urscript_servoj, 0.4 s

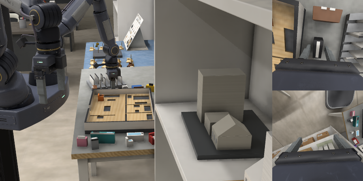R joints -4 9 -31 91 -14 72 -23, 386 -430 338, 0 0 -100, 0 100 0, 110. L joints 39 36 -19 114 -4 16 -24, 270 476 31, 0 0 -100, -42 91 0, 48. Torso joints 590. Base. Camera 888 -1392 709, -24 91 -33, 97 25 -2
servoj([-0.0742, 0.1528, -0.5489, 1.5952, -0.2441, 1.2651, -0.4070]) # right
rq_move(0) # right
servoj([0.6843, 0.6276, -0.3235, 1.9840, -0.0748, 0.2742, -0.4253]) # left
rq_move(143) # left
set_torso([0.590])
set_base([0.000, 0.000, 0.0000])

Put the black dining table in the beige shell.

servoj([0.6990, 0.6360, -0.3111, 1.9822, -0.0757, 0.2617, -0.4364]) # left
rq_move(251) # left
set_base([0.000, 0.000, -0.0001])
